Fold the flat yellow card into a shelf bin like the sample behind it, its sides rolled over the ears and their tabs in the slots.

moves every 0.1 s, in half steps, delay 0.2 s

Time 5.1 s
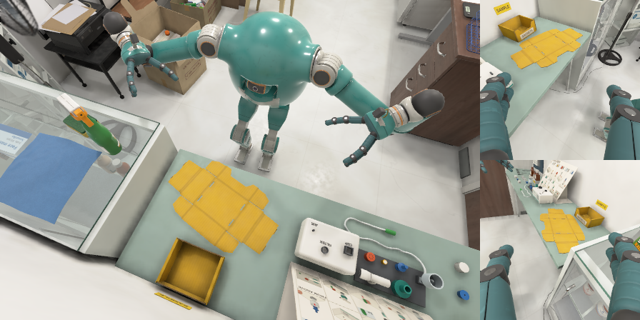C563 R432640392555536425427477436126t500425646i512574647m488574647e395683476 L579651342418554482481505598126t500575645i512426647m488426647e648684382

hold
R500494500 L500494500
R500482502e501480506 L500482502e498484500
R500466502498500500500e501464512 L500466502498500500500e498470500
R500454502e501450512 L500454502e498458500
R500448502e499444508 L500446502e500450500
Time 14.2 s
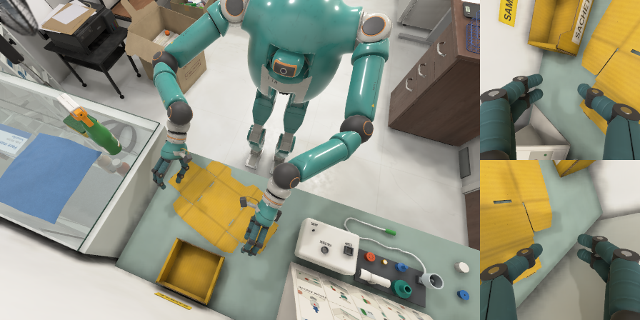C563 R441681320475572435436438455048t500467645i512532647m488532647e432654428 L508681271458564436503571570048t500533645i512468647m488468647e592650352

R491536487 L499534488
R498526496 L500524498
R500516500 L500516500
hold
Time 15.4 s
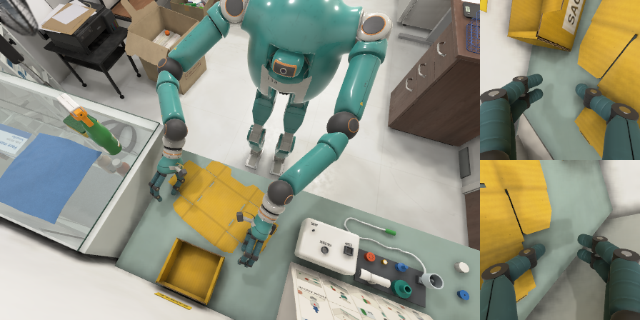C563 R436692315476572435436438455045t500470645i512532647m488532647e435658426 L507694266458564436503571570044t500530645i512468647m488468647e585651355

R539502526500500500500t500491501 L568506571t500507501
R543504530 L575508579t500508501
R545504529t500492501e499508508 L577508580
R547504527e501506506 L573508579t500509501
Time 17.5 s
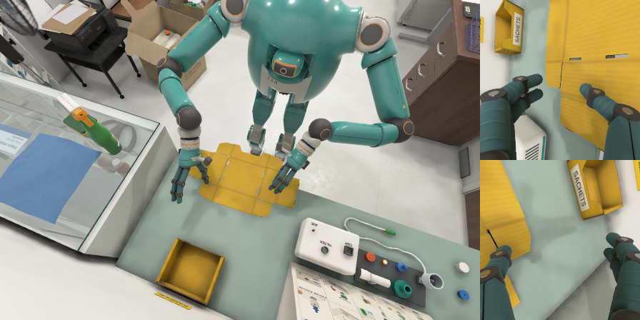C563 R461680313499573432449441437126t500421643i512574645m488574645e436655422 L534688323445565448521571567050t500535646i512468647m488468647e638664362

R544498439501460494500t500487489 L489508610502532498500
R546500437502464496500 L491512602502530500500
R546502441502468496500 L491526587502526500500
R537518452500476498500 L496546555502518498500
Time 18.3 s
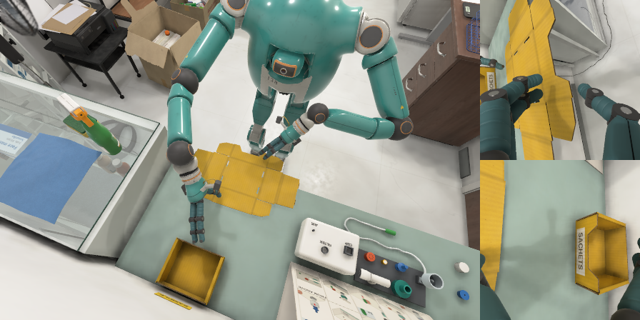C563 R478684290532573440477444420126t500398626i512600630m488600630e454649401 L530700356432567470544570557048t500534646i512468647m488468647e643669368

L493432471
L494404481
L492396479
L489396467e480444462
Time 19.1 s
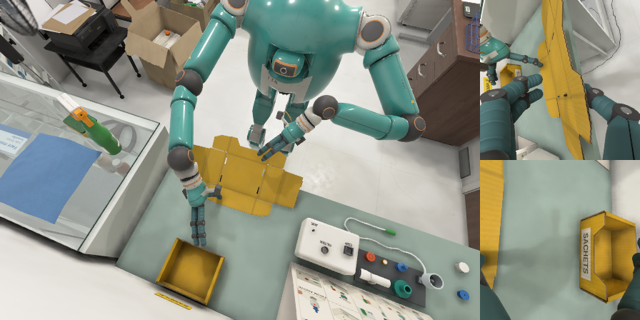C563 R478686290533575442477447418126t500399626i512600630m488600630e458648398 L525670341432567470544570557049t500535646i512468647m488468647e637653356

L469438417t500497500
Rt500499499 L468452409
L466464403t500497500
L472476421
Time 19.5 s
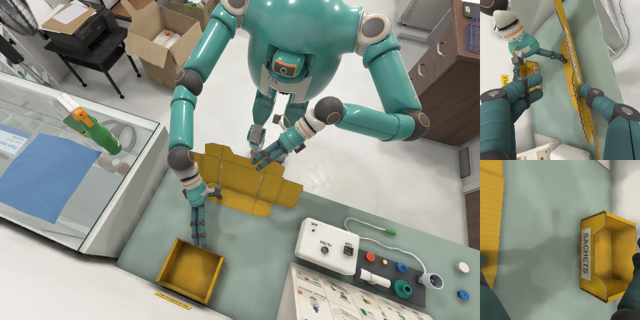C563 R478686290533575442477447418126t500399626i512600630m488600630e458648398 L519655325432567471544569557049t500534645i512468647m488468647e629642350

Rt500498499 L483488450
R498524500 L493496475
hold
hold
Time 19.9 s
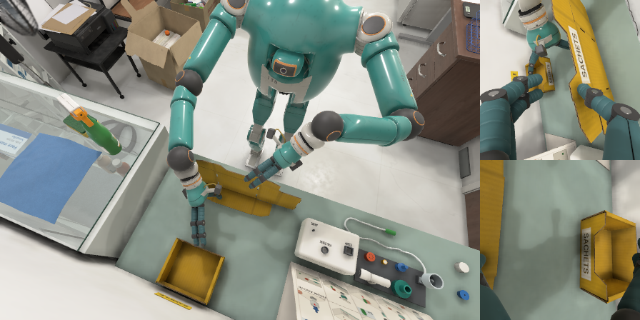C563 R478686290533575442477447418126t500399626i512600630m488600630e458648398 L514651312432568471544569557048t500533646i512468647m488468647e621637347

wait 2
Rt500498499
L498500496
hold
Lt500499500
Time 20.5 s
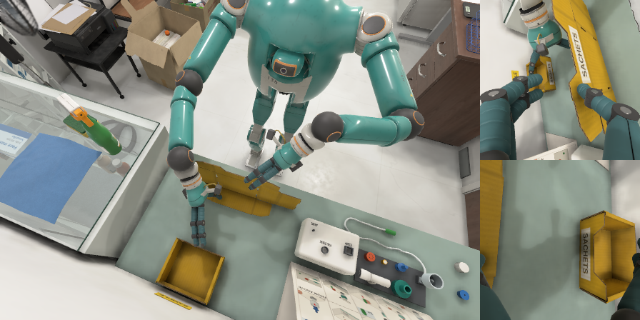C563 R478686290533574442477447419126t500398626i512600630m488600630e458648398 L514651311432567470544569557047t500533646i512468647m488468647e621637347

hold
Rt500498498
L501502506t500500499
L514512541
L528524579e546526513
L536538595e550534517
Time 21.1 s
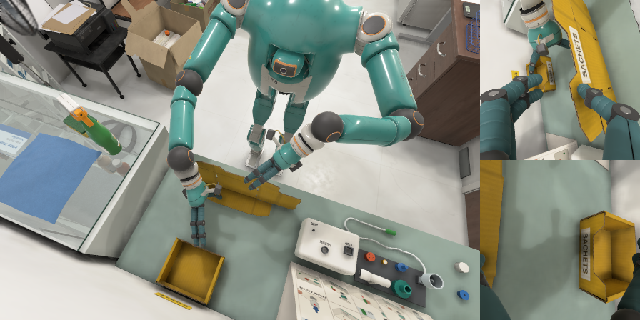C563 R478686289533574442477447419126t500398626i512600630m488600630e458648398 L513651310432567470544569557047t500533646i512468647m488468647e621637347

L534548591e546536519
L529562583t500500501
R498522502 L528572575
R500502502t500499498 L523576562
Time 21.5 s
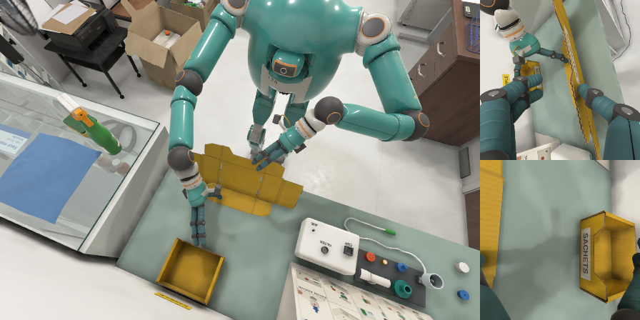C563 R478686290533575442477447418126t500398626i512600630m488600630e458648398 L520658329432567470544570557047t500533645i512468647m488468647e630643350

R502478502 L517576548
R502454500t500498497 L512578539
R502444502494502501500t500498498 L511580533
R507460509498510496500t500498498 L508586523
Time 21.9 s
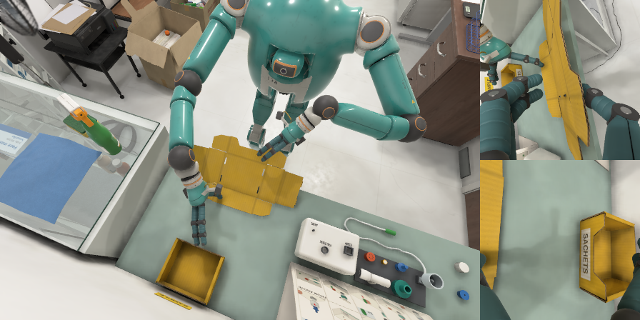C563 R479684290532574441477446419126t500399626i512600630m488600630e457648399 L526674343432567470544570557048t500533646i512468647m488468647e637653356

R510476517499518490500 L506586515
R511496525499526486500t500498499e469520529 L503562508
R515506529498532484500 L500534502
R518510534498536482500 L500516500
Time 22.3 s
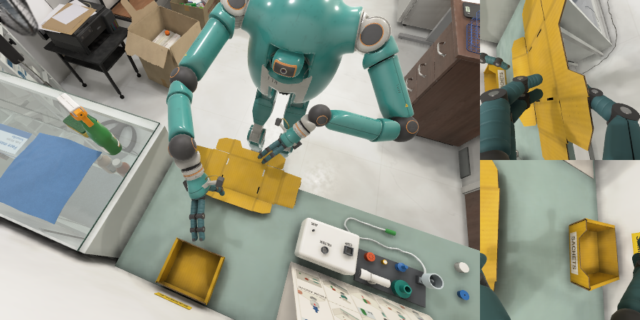C563 R480675292530572437470445422126t500400626i512600630m488600630e453647401 L528691348432567470544570557048t500533646i512468647m488468647e641663363

R518512536500536480500
R520512538500536480500 L500502500
R522514538500536482500
R522516540500534482500
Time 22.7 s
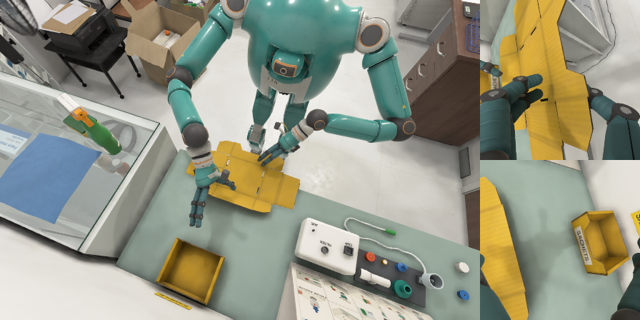C563 R483676298522568430445449434126t500398625i512600630m488600630e448654408 L528696349432567470544570556048t500533646i512468647m488468647e641665364

R524518542500534482500
R526528539498530484500
R524542534499524488500e514544523
R518554522501514492500e512536521
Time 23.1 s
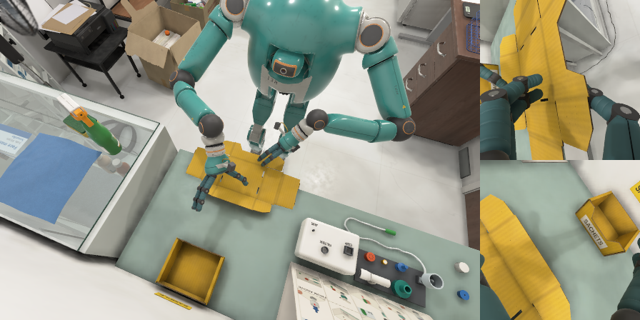C563 R488679307512565425424457451126t500398625i512600630m488600630e448663414 L528696349432567470544570557048t500533646i512468647m488468647e641665364

R509558509e512528517 L500500500
R504550504e509522513 L500490500
R502534500e505514508 L500480498
R500526502500500502500 L497462490
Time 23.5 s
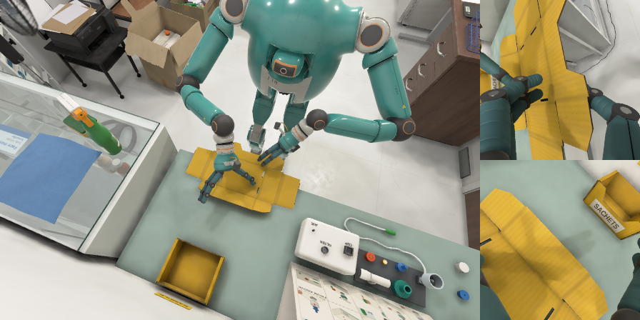C563 R492689312507564424416462461126t500398625i512600630m488600630e451671418 L528696349432567470544570557048t500533646i512468647m488468647e641665364

L492450479
R500520500t500501500 L486448463
L483460452t500496499
L480476442
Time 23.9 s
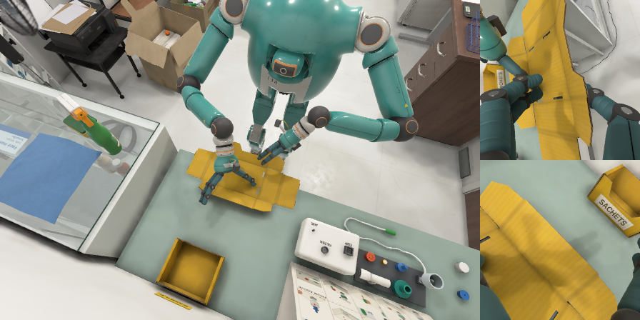C563 R492691312509564424415465461126t500398625i512600630m488600630e451672419 L527689347432567470544570557051t500536646i512468647m488468647e640661361

L477490438t500492499e478490486
Rt500499500 L479508436t500491499
L482522442t500490499
L488524461
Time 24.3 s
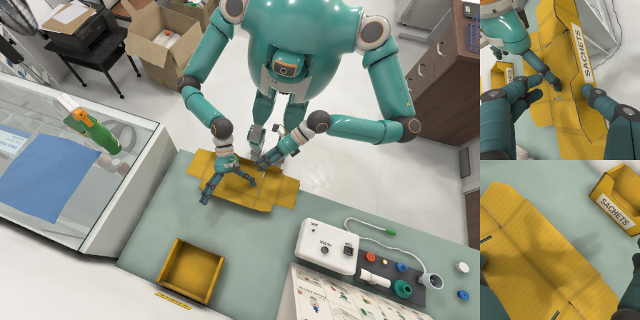C563 R492691312509564424415466460126t500399626i512600630m488600630e451672419 L523683336432567471544569557053t500538646i512468647m488468647e636657357

L496518476t500494499
L498516484
Rt500498498 Lt500499500
L499510492498500500500t500502501
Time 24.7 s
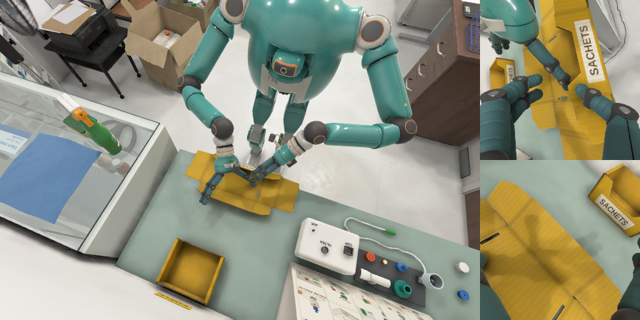C563 R492691311509564424415466461126t500399627i512600630m488600630e452672419 L520686330432567471544569557044t500530645i512468647m488468647e633656356

Lt500504501
Lt500505502
L502502498t500508502i500497500m500497500
L510470515t500519502i500489500m500489500
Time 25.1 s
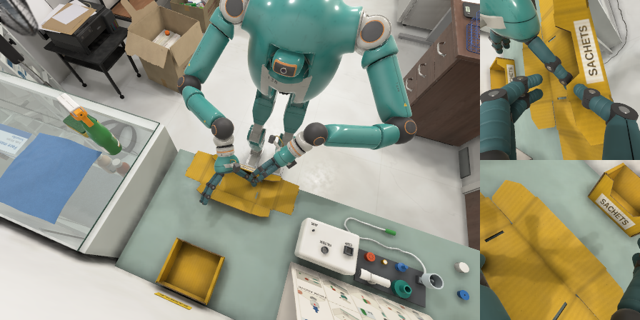C563 R492691312509564424414466461126t500398626i512600630m488600630e452673419 L520686329432567471544569557042t500527644i512468647m488468647e633657356

L517436530t500531500i500481500m500481500
L506424517502494502500t500535497i500475500m500475500
L490436497507488505500t500537494i500477500m500477500
L486456477511478511500t500532492i500474498m500474498
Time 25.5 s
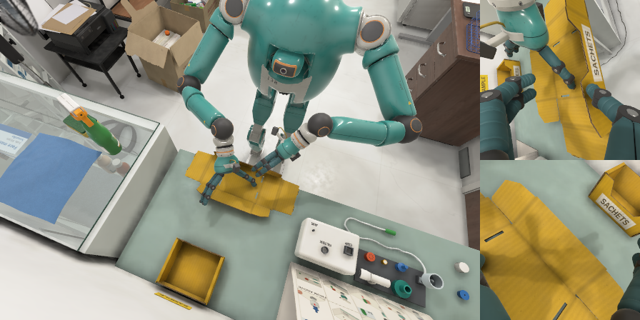C563 R492692311509564424414466461126t500398626i512600630m488600630e452673419 L522677333432567470543570557080t500552646i512455647m488455647e635653355

R496514500 L493474469514470515500t500520494i500472493m500472493
R490496497 L500486466516468514500t500514492i500471487m500471487
R483472490 L504490465516468514500t500516487i500472483m500472483
R471440477497498510500 L504492463516468514500
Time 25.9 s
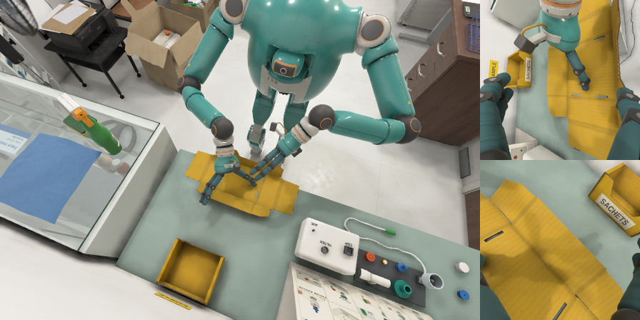C563 R492691311509564424414466461126t500398626i512600630m488600630e452672419 L520668328432564464527567569126t500587638i512421644m488421644e631651353

R466424465497494510500t500499499 L504496461516468514500t500510491
R460440448498484516500 L504504459516468516500t500503496
R459464434497476524500 L506510459516466516500t500501499e485530512
R458478428497472528500 L510514463516466514500e487532511
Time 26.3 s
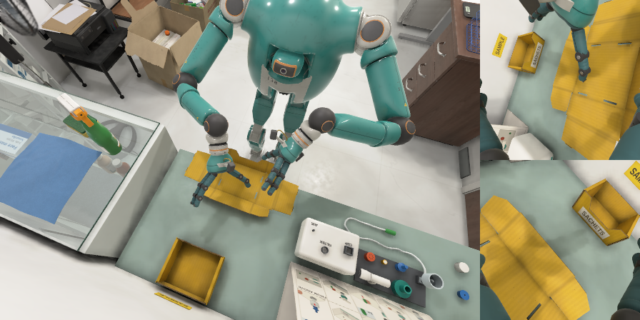C563 R487681307507564424417461460126t500398626i512600630m488600630e449666415 L521666321435562457505561579126t500601627i512399630m488399630e629654354

R458480428497472528500t500499500 L513514470514468515500e491530513
R463486434495472529500 L516518484514468515500
R467492437495472527500 L515518492514468515500
R480526458498482516500t500501500 L495526492513476511500
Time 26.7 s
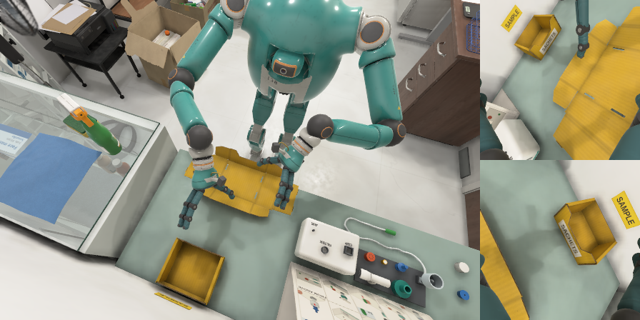C563 R477673291510564424438444445126t500397625i512600630m488600630e450653406 L524669312440560447475549584126t500602626i512399630m488399630e627660356

R490550477499492508500 L468534487509484509500
R495554492 L444546482504490504500
R500536500 L430558483
R502520504 L449572491
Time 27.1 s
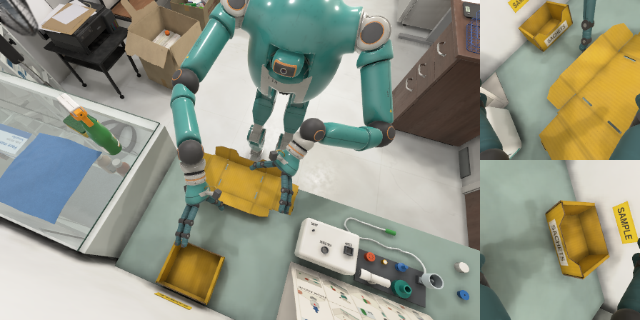C563 R473679283512564424451437439126t500398626i512600630m488600630e455649401 L521675309445560443457539582126t500602626i512399630m488399630e622666359

L476582499
L496570500
R500498502 L500552500
R506494517 L502534502500500500500t500499500
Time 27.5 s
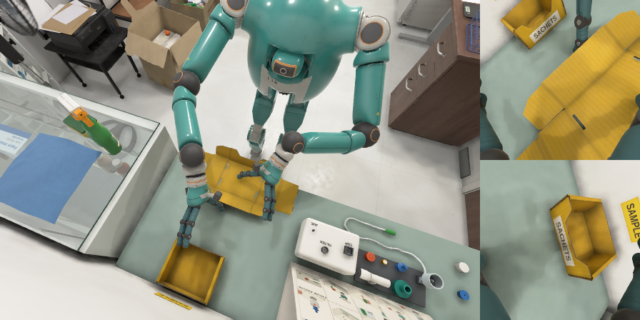C563 R473682283511564424451437439126t500398626i512600630m488600630e456652401 L512688308445561442457539581126t500602626i512399630m488399630e613671361

R510490533 L502532502
R512478539
R512466539t500499499e464496522 L500526500
R514468541e466494524
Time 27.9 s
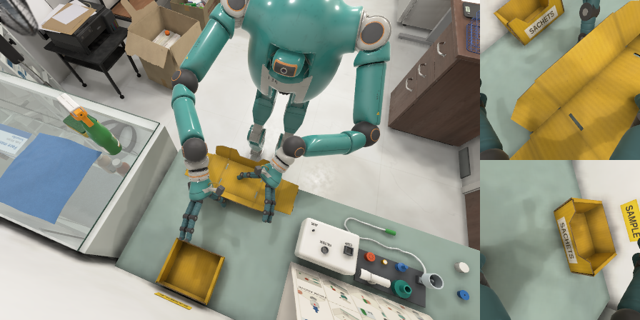C563 R475680288511564424451437440126t500399626i512600630m488600630e453653404 L512693308442560445456534583126t500601626i512399630m488399630e614673363

R517474544
R517482548t500498498
R517496550502500498500t500497498 Lt500501500
R517512546
